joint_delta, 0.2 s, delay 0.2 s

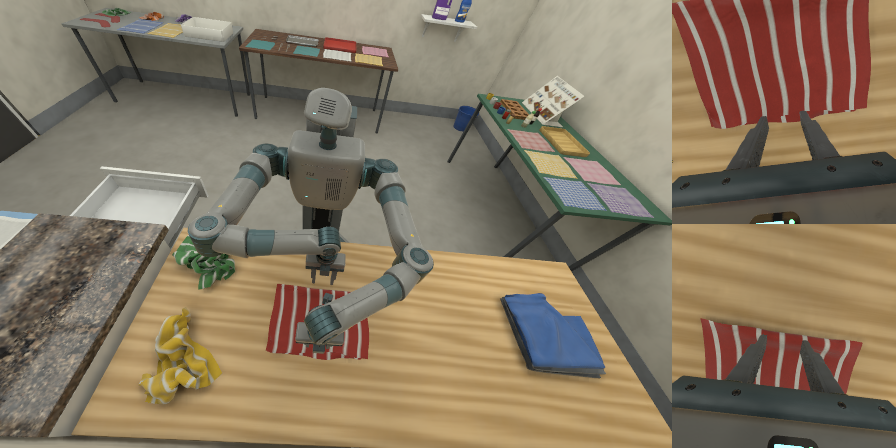R joints 96 12 -89 111 -84 90 98, 476 45 888, 0 0 -100, -3 100 0, 57. L joints 91 14 -84 69 92 -98 -122, 698 51 886, -7 0 -100, -3 100 0, 53. Torso joints 585. Base. Camera 902 32 1752, -63 4 -77, -7 99 11

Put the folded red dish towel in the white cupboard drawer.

R458499466491444474482500 L468487478451490528469500 B500500500
